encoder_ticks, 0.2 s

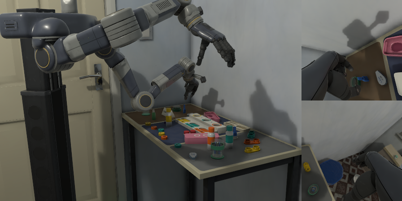R joints 16 107 -77 76 -114 94 -103, 586 -41 368, 5 7 -100, 95 -30 2, 96, tips 15 -12 123, 21 106 124, 4 106 125, -13 107 122, -28 104 102. L joints 14 34 28 86 132 82 -173, 403 570 109, -34 20 -92, -41 -91 -4, 25, tips 15 -19 124, 15 -74 125, 6 -44 74, -10 -40 66, -21 -39 60. Torso joints 571. Base. Camera 662 -1127 495, -26 94 -23, 96 26 -4
2226,3262,1170,2918,753,3118,876,96,15,-12,123,21,106,124,4,106,125,-13,107,122,-28,104,102,2208,2440,2372,3024,3550,2984,83,25,15,-19,124,15,-74,125,6,-44,74,-10,-40,66,-21,-39,60,571,0,0,2048

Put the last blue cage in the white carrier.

2226,3262,1170,2917,753,3118,876,96,15,-12,123,21,106,124,4,106,125,-13,107,122,-28,104,102,2270,2441,2356,2969,3521,2952,89,25,15,-19,124,15,-75,125,6,-44,74,-10,-40,66,-21,-39,60,571,0,0,2048
